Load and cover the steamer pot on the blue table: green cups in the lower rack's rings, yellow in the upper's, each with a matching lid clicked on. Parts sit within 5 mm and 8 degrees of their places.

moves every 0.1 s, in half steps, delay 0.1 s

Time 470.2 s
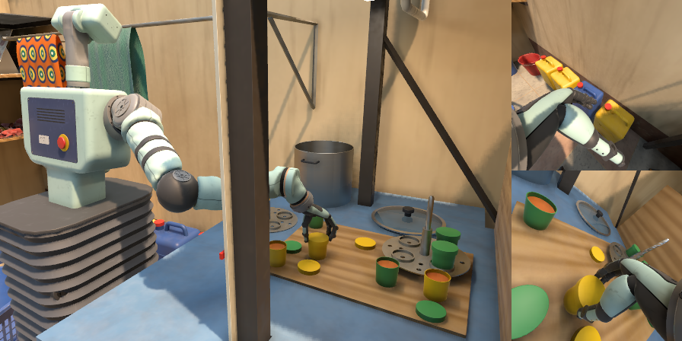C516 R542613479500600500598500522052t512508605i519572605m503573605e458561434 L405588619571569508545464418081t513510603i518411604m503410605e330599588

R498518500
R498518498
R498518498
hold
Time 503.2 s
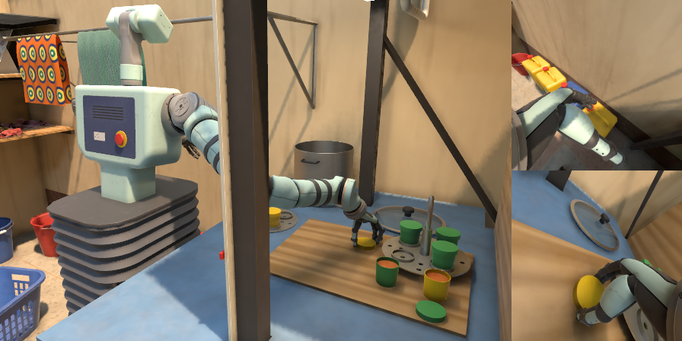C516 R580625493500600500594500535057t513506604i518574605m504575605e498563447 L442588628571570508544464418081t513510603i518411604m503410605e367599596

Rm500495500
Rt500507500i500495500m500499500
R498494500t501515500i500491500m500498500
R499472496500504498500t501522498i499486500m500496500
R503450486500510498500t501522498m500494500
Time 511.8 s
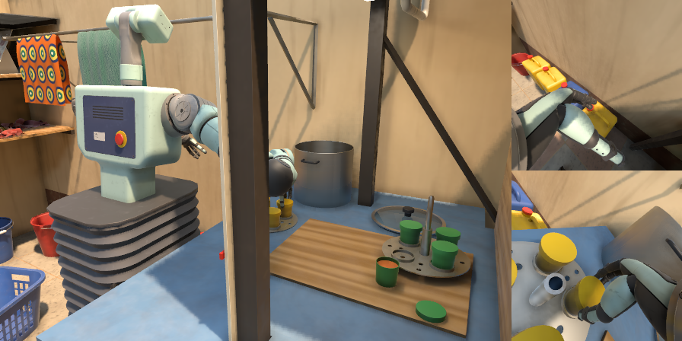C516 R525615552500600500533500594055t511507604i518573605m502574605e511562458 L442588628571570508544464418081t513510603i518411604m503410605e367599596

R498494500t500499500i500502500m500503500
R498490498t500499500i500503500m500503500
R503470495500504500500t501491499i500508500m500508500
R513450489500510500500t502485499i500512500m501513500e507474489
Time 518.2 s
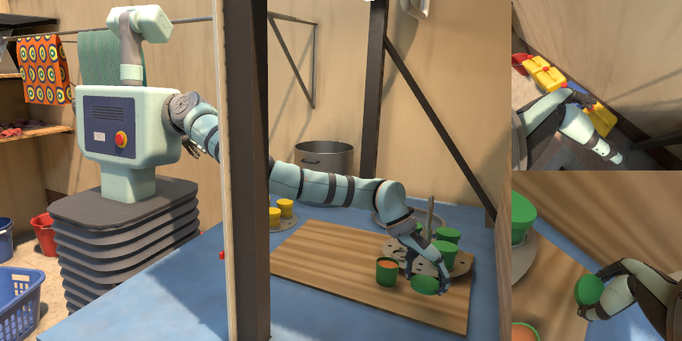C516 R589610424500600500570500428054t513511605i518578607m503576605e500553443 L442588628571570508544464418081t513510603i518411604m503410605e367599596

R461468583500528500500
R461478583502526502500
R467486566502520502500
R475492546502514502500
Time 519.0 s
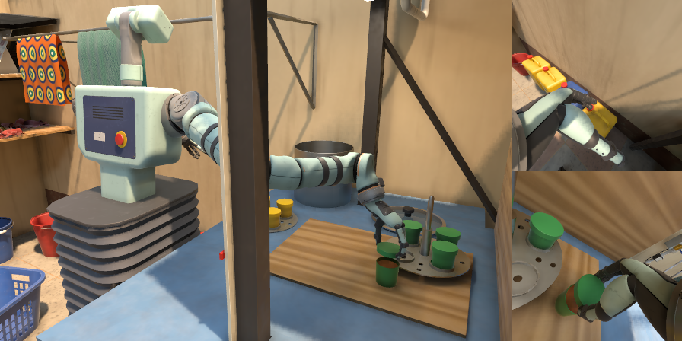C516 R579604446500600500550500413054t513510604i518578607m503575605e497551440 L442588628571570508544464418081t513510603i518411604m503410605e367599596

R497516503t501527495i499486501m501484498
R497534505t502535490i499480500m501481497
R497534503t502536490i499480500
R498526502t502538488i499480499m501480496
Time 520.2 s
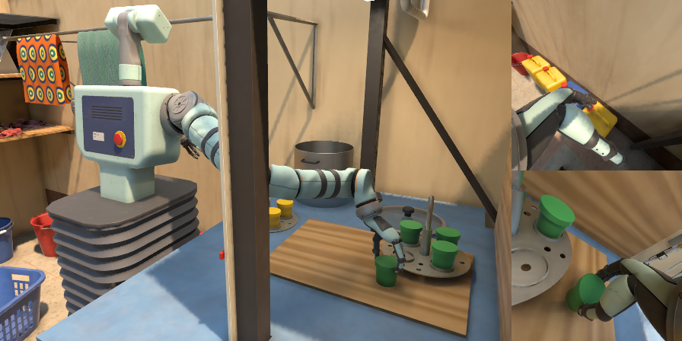C516 R579614448501600500550499413052t513511604i518576607m503576605e498557443 L441588628572569508544464418081t513510603i518411604m503410605e367599596

hold
hold
R498496500
R497472503
R501452523502498500500
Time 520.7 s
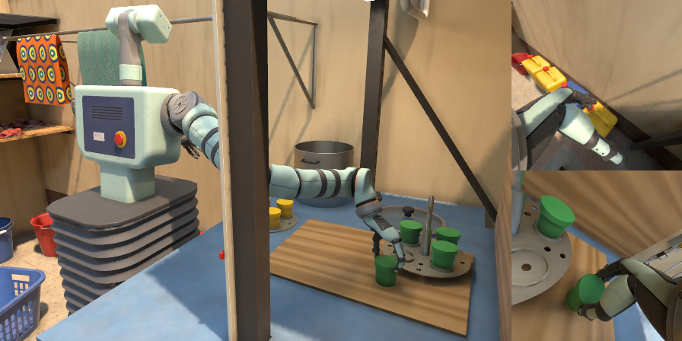C516 R579613448500600500550500413052t514511604i518576607m502576605e498556443 L441588628571570508544464418081t513510603i518411604m503410605e367599596

R504440546500494500500
R515444561500494500500e533478516
R533460565500494500500e547480529
R554476553500494500500e554490543
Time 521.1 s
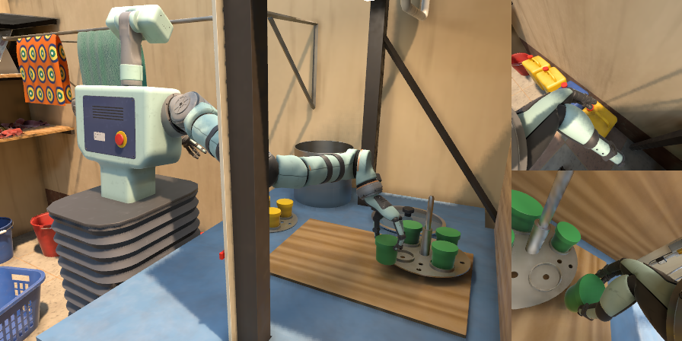C516 R582603458500600500553500415052t514511604i518576607m502576605e501552444 L441588628571569508544464418081t513510603i518411604m503410605e367599596

R565484539500494500500
R557488521500494500500
R539490509500496498500
R516492502
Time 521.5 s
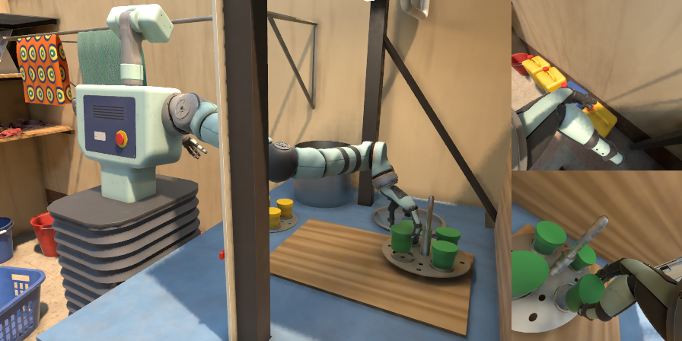C516 R595601465499600500556501417052t514511604i518576607m502576605e513551453 L442588628571570508544464418081t513510603i518411604m503410605e366599596

R502492498
hold
hold
hold
hold
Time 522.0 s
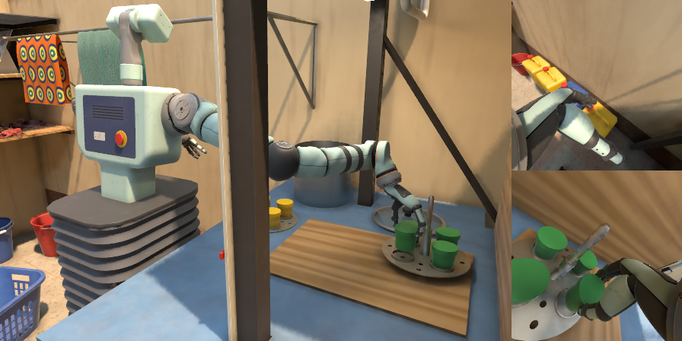C516 R597600465500600500557500418052t514511604i518576607m502576605e514550455 L442588628571570508544464418081t513510603i518411604m503410605e366599596

hold
R493510503
R493524505
R495526503
R496522501
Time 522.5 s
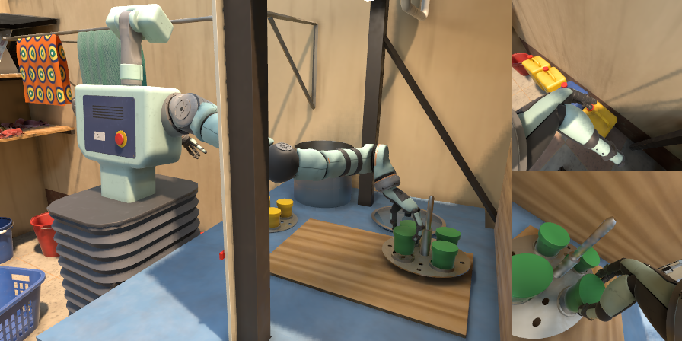C516 R596603466500600500557500418052t514511604i518576607m502576605e514552455 L442588628571570508544464418081t513510603i518411604m503410605e366599596

R496514499
R496506499
R496500499
hold
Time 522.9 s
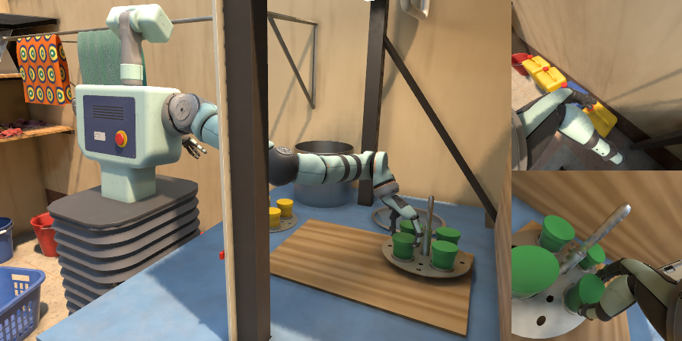C516 R596608466500600500557500418052t514512604i518576607m502576605e514554456 L442588628571570508544464418081t513510603i518411604m503410605e366599596

hold
Rt501529492i499484500m501486498
Rt500510499i500495501m500495500
R498496500t500499500i500501500m500501500
Rt500499500i500501500m500501500
R498494500t500499500i500501500m500502500
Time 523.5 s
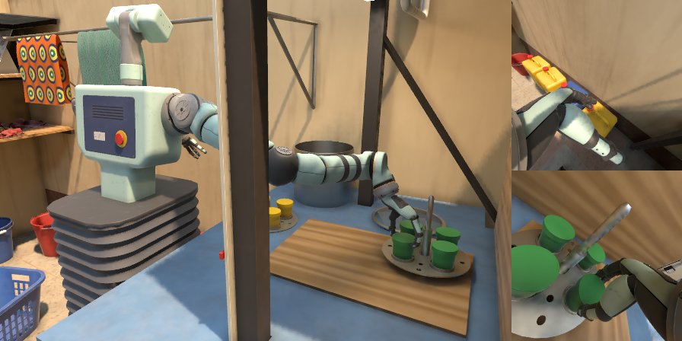C516 R596608466500600500557500418054t513510605i519577607m502577605e514554456 L442588628571570508544464418081t513510603i518411604m503410605e366599596

R496490499t500499500i500502500m500502500
R498474502502500498500t500495499i500505499m500506500
R499456504507502495500t500484499i500507498m501510500
R503450507519504490500t500480498i499507498m501510500
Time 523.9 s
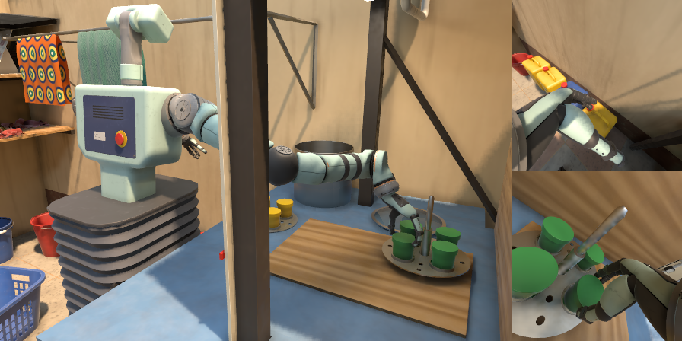C516 R596605466500600501557501418060t513507604i519580607m502579605e513553456 L442588628571570508544464418081t513510603i518411604m503410605e366599596

R505452507528506486500t500485499i499506498
R509454506531508482500
R511454507531508480500
R513452505533508481500i500501500
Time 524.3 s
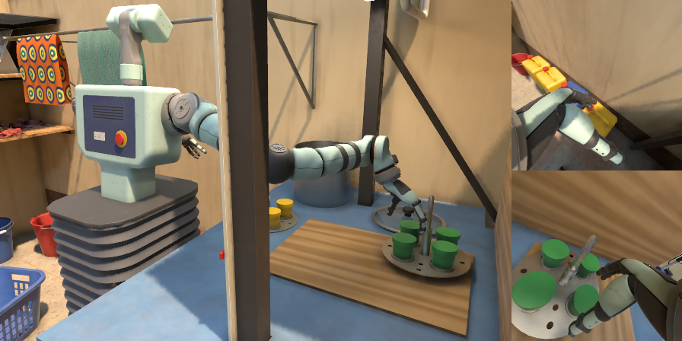C516 R598595468511598519554510416081t513489603i518588604m503589605e511552452 L442588628571570508544464418081t513510603i518411604m503410605e366599596

R514452501531508482500i500501500
R519452498529508480500
R523454497531508480500
R527456498531508480500
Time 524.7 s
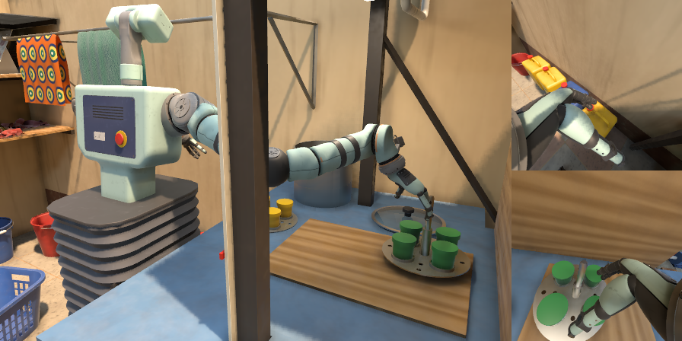C516 R603585470526588540551522417081t513489603i518589604m503589605e508553450 L442588628571570508544464418081t513510603i518411604m503410605e366599596

R531456501530508478500t499501500
R535458508528510478500
R539462519528510478500
R538466531528508476500
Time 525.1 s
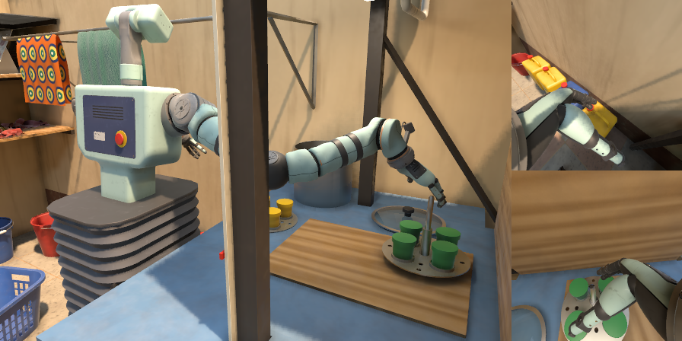C516 R611576471542572556550533420081t513490603i518589604m503589605e509555452 L442588628571570508544464418081t513510603i518411604m503410605e366599596

R533474536528508478500
R522484530520506482500
R512492519513504489500
R502496509508502494500
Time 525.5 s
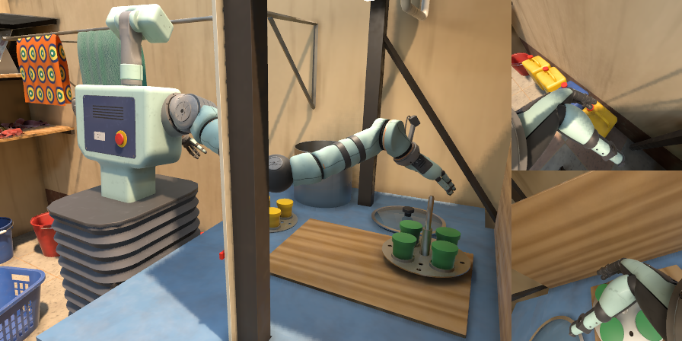C516 R619570478555553565551540424081t512490603i518589604m503589605e512559457 L442588628571570508544464418081t513510603i518411604m503410605e366599596

hold
hold
hold
hold
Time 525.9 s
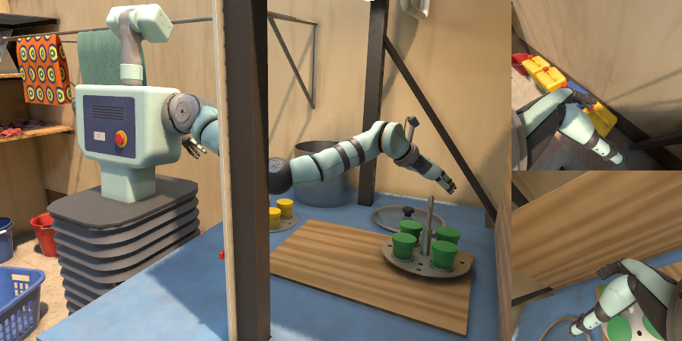C516 R620570479556549566552541425081t512490603i518589604m503589605e511560457 L442588628571570508544464418081t513510603i518411604m503410605e366599596

hold
R498496500
hold
Rt506502501i500503499m500501500
Rt531522501i501508497m500509499
Rt549548490i503521488m500518496
Rt545570473i504525482m500533485
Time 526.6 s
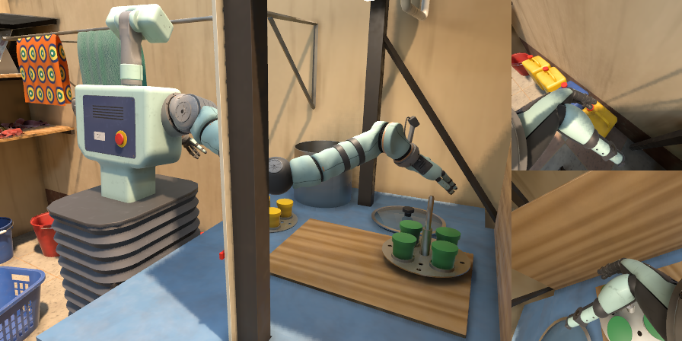C516 R620570479556549566552541425081t529498605i518593603m503594605e512560457 L442588628571570508544464418081t513510603i518411604m503410605e366599596

Rt513577460i504524481m500530483
Rt488559466m500517489
Rt484531481i501506494m501507493
Rt489511494i500498501m501501498
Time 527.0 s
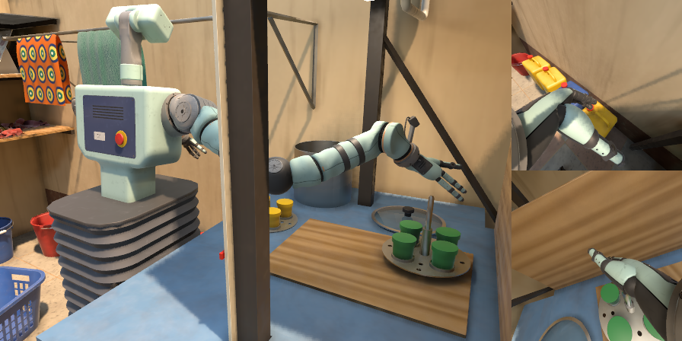C516 R620570479556549566552541425030t557579567i522619584m503625590e512560457 L442588628571570508544464418081t513510603i518411604m503410605e366599596

Ri499483511m500492505
Rt501499501i498464511m500471512
Rt503497502i498456502m500454508
Rt503497502i498465495m500458501
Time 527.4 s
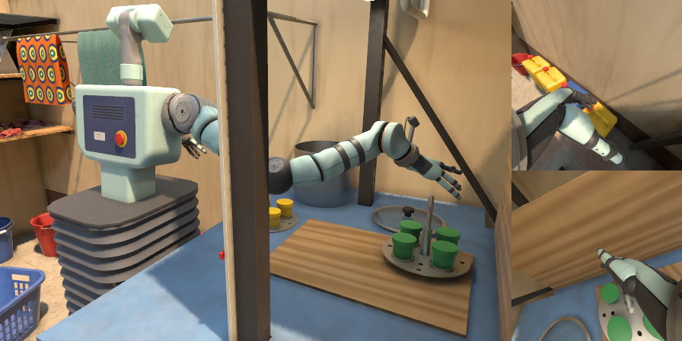C516 R620570479556549566552541425005t551584565i521594596m504608598e512560457 L442588628571570508544464418081t513510603i518411604m503410605e366599596

Rt502497502m500471494
Ri500494496
Rm500495497
Ri500498499m500497498
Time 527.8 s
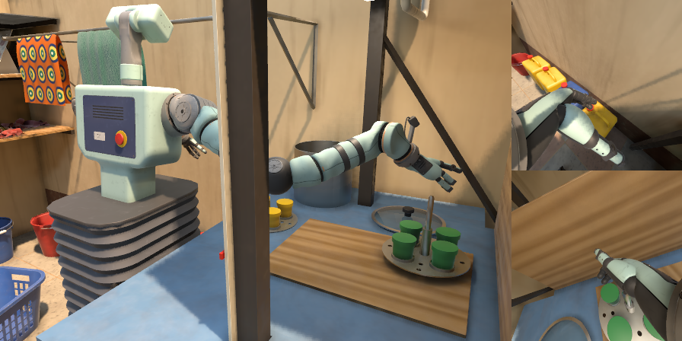C516 R620570479556549566552541425000t554581567i519568588m504571594e512560457 L442588628571570508544464418081t513510603i518411604m503410605e366599596

R496512499i499489494m500488493
R498534500
R498550498i500490493m500488493
R498556498i500491492m500490492
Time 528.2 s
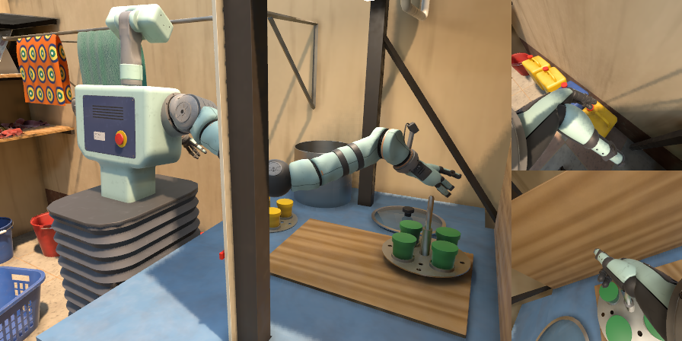C516 R620576479556549566552541425000t554580567i519558583m504560588e511562458 L442588628571570508544464418081t513510603i518411604m503410605e366599596

R498550500i500492492m500491491
R496544499i500493492m500493491
R496532499i500495492m500494491
R496524499i500495491m500494490
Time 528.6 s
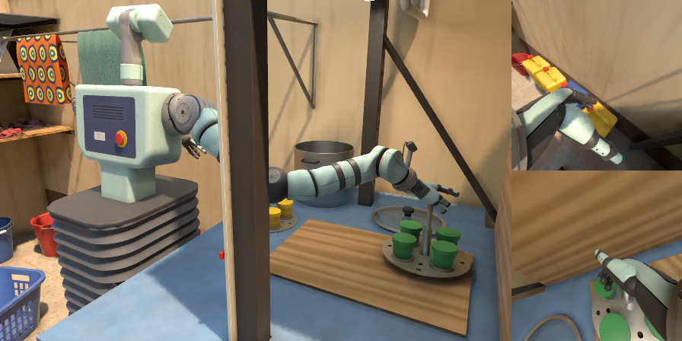C516 R620587479556549566552541425000t554580567i519549573m504550577e509567460 L442588628571570508544464418081t513510603i518411604m503410605e366599596

R498516500i500495491m501494490
R498508500i500495491m500494490
Ri500495491m500495490
R498504500i500501500m499500500
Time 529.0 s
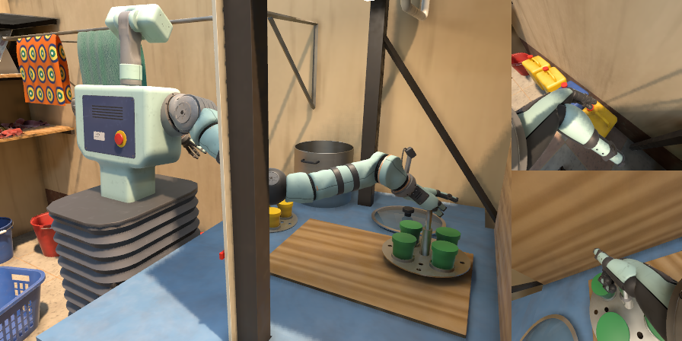C516 R620590479556549566552541425000t555580567i519543562m504543565e509568461 L441588628571569508544464418081t513510603i518411604m503410605e366599596

Ri500500499m500500499
Ri500500499m500500498
Ri500500497m501500497
Ri500500496m500500496
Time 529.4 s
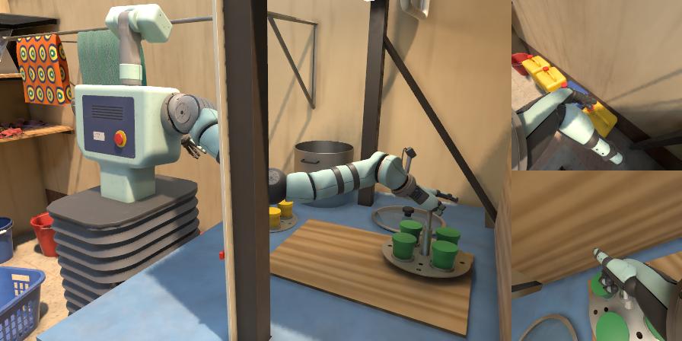C516 R620590479556550566552541425000t556579567i519542560m504542562e509568461 L441588628571569508544464418081t513510603i518411604m503410605e366599596

Ri500500496m500500496
Rm500500496
Ri500500496m500500495
Ri500500496m500500495
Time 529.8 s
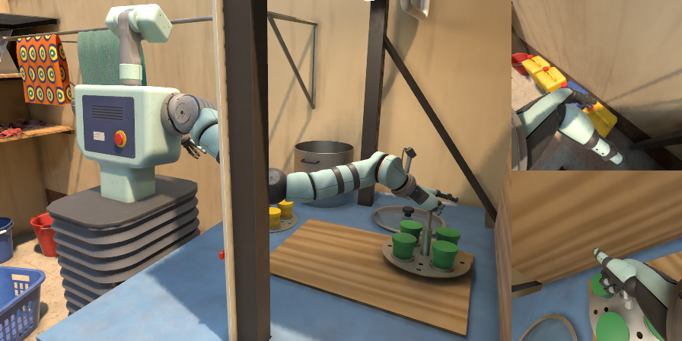C516 R620590479556550566552541425000t556579567i519542556m504542559e509568461 L441588628571570508544464418081t513510603i518411604m503410605e366599596

Ri500501496m500500495
Ri501501496m500501495
Ri501501496m500501495
hold
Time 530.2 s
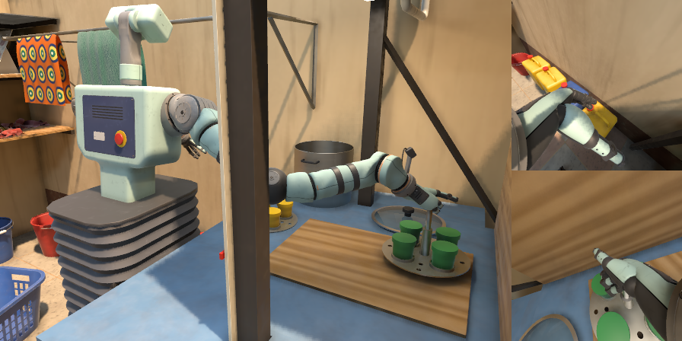C516 R620590479556550566552541425000t556579567i519542553m504541555e509568461 L442588628571570508544464418081t513510603i518411604m503410605e366599596

Ri500501496m500501495
hold
Ri500501496
Rm500501496
Ri500501496m500501496
hold
Rm500501496
Ri500501496
Rm501501496
hold
hold
Rm500502496
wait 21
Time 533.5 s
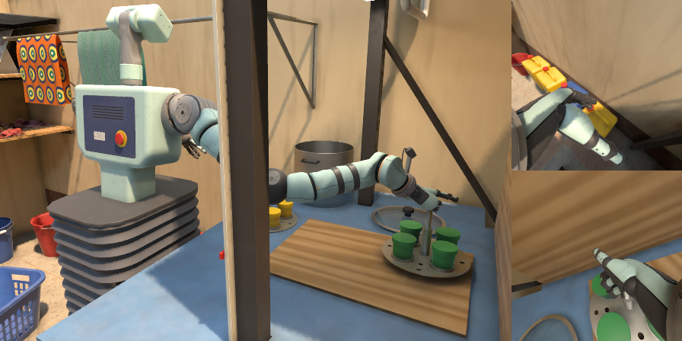C516 R620590479556550566552540425000t556579567i519540551m504540551e509568461 L442588628571570508544464418081t513510603i518411604m503410605e366599596

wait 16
R495498497
R495494497
R497488497i500502496
R497480497
R496466499m501502496
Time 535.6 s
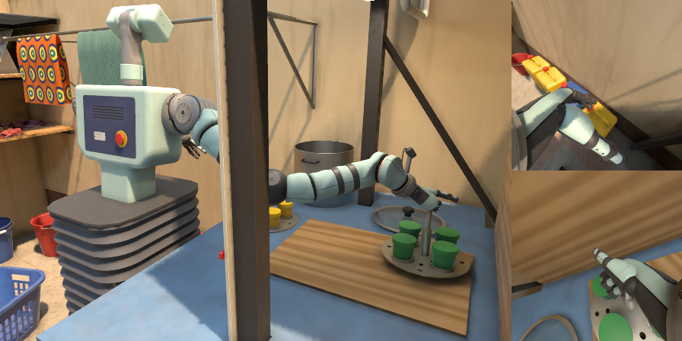C516 R620590479557549566552541425000t555580567i519540550m504540551e509568461 L442588628571570508544464418081t513510603i518411604m503410605e366599596

R496456501
R494452501m501502496
R494452501i501502496m500502496
R494466499
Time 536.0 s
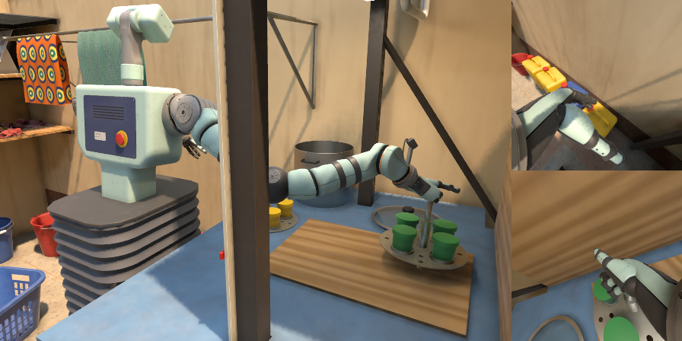C516 R620583479557548567552542426000t555580567i519540550m504539549e509566460 L442588628571570508544464418081t513510603i518411604m503410605e366599596

Rm500502496
hold
Rm501502496
R496492499495500503500
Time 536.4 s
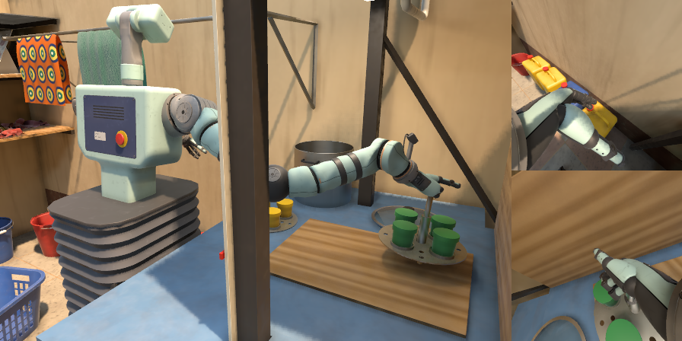C516 R620581479557548567552542426000t555580567i519540549m504538548e510565459 L442588628571570508544464418081t513510603i518411604m503410605e366599596

hold
R494488501
R493480503498496502500
R491470504498492502500
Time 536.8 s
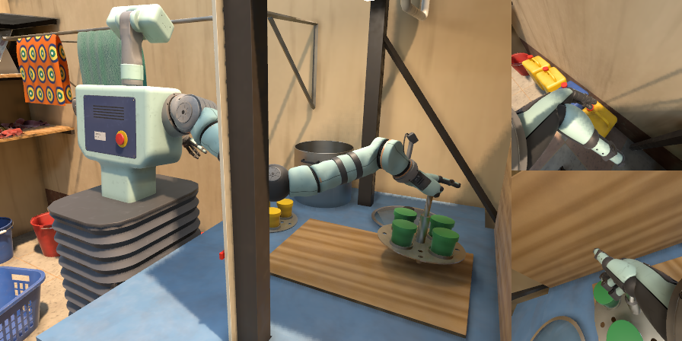C516 R620580479556549567552541425000t555580567i519539549m504538547e510565459 L442588628571570508544464418081t513510603i518411604m503410605e366599596

R490462506497490503500
R487452511497486503500
R484444515498482502500
R481438520498480502500
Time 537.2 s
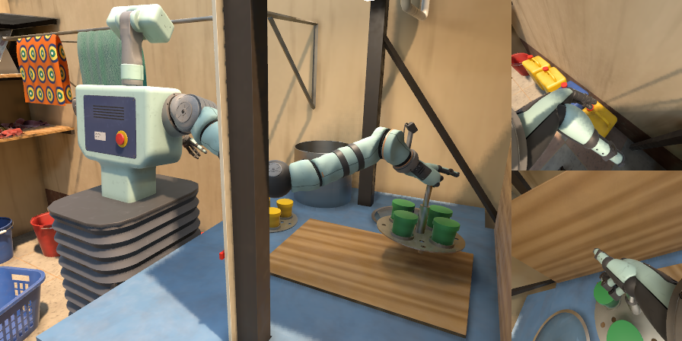C516 R618573481550549571559541430000t555580567i519539549m504538547e510562457 L442588628571570508544464418081t513510603i518411604m503410605e366599596

R479434528498478502500
R476434536498476502500e506470491
R472438541498476502500e508472494
R469440546498476502500e509472496
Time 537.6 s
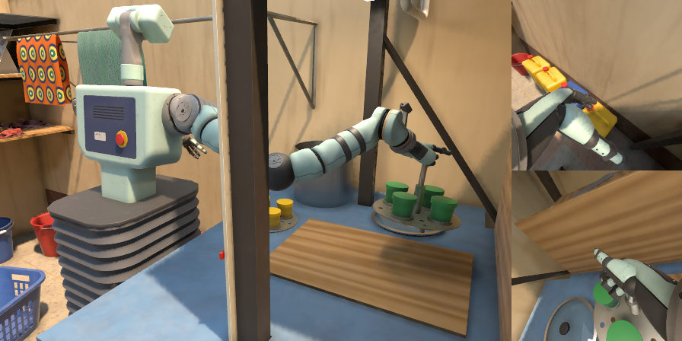C516 R614561489538549579570541441000t555580567i519539549m504538547e512557455 L442588628571570508544464418081t513510603i518411604m503410605e366599596

R469444548498476502500e508476500
R467448548497476503500e508478502
R466450550498476502500e508474500
R466454552498476502500
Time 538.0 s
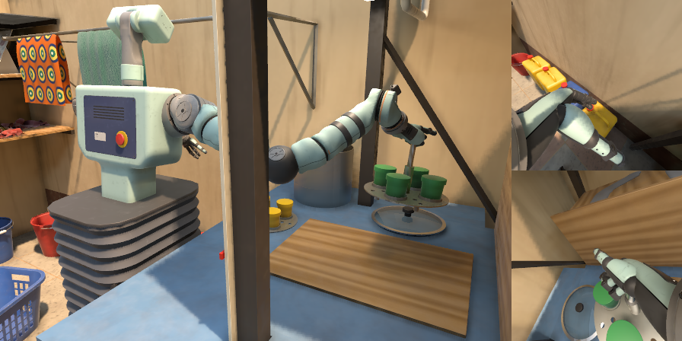C516 R608550500523549584579541454000t555580567i519539549m504538546e513552455 L442588628571570508544464418081t513510603i518411604m503410605e366599596

R463458553498476502500
R463462557498476502500
R463464557498476502500
R461464557498476502500
